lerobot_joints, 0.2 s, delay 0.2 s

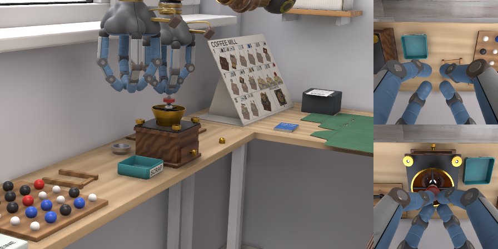R joints 18 38 -78 95 38 -101 28, 560 77 192, 0 0 -100, 79 61 0, 13, tips 0 -16 179, 16 0 179, 0 17 179, -16 0 179. L joints 60 74 -113 112 66 -76 6, 573 281 229, 0 1 -100, -62 79 0, 25, tips 0 22 179, 22 0 179, 0 -22 179, -22 0 179. Torso joints 543. Camera 7 1529 461, 32 -92 -23, -94 -33 4
{"right_j1.pos": 18.1, "right_j2.pos": 38.3, "right_j3.pos": -78.0, "right_j4.pos": 95.4, "right_j5.pos": 38.0, "right_j6.pos": -101.3, "right_j7.pos": 28.0, "right_grip.pos": 7, "right_thumb_x.pos": 0.0, "right_thumb_y.pos": -15.9, "right_thumb_z.pos": 178.8, "right_index_x.pos": 16.1, "right_index_y.pos": -0.1, "right_index_z.pos": 178.7, "right_middle_x.pos": 0.1, "right_middle_y.pos": 16.5, "right_middle_z.pos": 179.3, "right_ring_x.pos": -15.9, "right_ring_y.pos": -0.1, "right_ring_z.pos": 179.2, "left_j1.pos": 60.1, "left_j2.pos": 74.3, "left_j3.pos": -113.1, "left_j4.pos": 111.6, "left_j5.pos": 65.8, "left_j6.pos": -75.7, "left_j7.pos": 6.0, "left_grip.pos": 13, "left_thumb_x.pos": 0.0, "left_thumb_y.pos": 22.3, "left_thumb_z.pos": 178.6, "left_index_x.pos": 22.3, "left_index_y.pos": -0.1, "left_index_z.pos": 178.6, "left_middle_x.pos": 0.1, "left_middle_y.pos": -22.4, "left_middle_z.pos": 178.6, "left_ring_x.pos": -22.2, "left_ring_y.pos": 0.3, "left_ring_z.pos": 178.8, "t1.pos": 543.3}

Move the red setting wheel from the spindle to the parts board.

{"right_j1.pos": 18.4, "right_j2.pos": 38.4, "right_j3.pos": -78.5, "right_j4.pos": 95.8, "right_j5.pos": 38.2, "right_j6.pos": -101.3, "right_j7.pos": 28.4, "right_grip.pos": 7, "right_thumb_x.pos": 0.0, "right_thumb_y.pos": -18.8, "right_thumb_z.pos": 178.7, "right_index_x.pos": 18.6, "right_index_y.pos": -0.1, "right_index_z.pos": 178.7, "right_middle_x.pos": 0.1, "right_middle_y.pos": 19.0, "right_middle_z.pos": 179.2, "right_ring_x.pos": -18.9, "right_ring_y.pos": -0.2, "right_ring_z.pos": 179.2, "left_j1.pos": 60.1, "left_j2.pos": 74.3, "left_j3.pos": -113.2, "left_j4.pos": 111.6, "left_j5.pos": 65.7, "left_j6.pos": -75.6, "left_j7.pos": 6.0, "left_grip.pos": 13, "left_thumb_x.pos": 0.0, "left_thumb_y.pos": 22.2, "left_thumb_z.pos": 178.6, "left_index_x.pos": 22.1, "left_index_y.pos": -0.1, "left_index_z.pos": 178.6, "left_middle_x.pos": -0.1, "left_middle_y.pos": -22.7, "left_middle_z.pos": 178.6, "left_ring_x.pos": -22.8, "left_ring_y.pos": 0.2, "left_ring_z.pos": 178.8, "t1.pos": 543.7}
